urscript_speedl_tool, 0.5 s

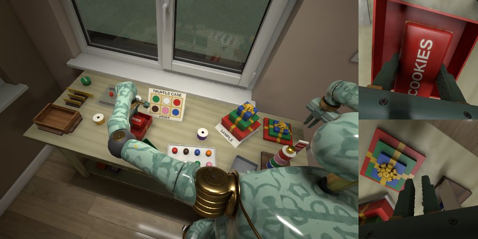R 646 673 515, -1 100 -1, 47 0 -88, 13. L -197 791 592, 1 100 0, -34 0 -94, 54. Base. Camera 853, 4 79 61, 100 -6 0

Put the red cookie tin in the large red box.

speedl(in_tool([0.000, 0.000, 0.000, 0.00, 0.00, 0.00]), a=5) # right
rq_move(226) # right
speedl(in_tool([-0.004, 0.001, 0.063, 0.00, 0.00, 0.00]), a=5) # left
rq_move(139) # left
set_base([0.000, 0.000, 0.000])
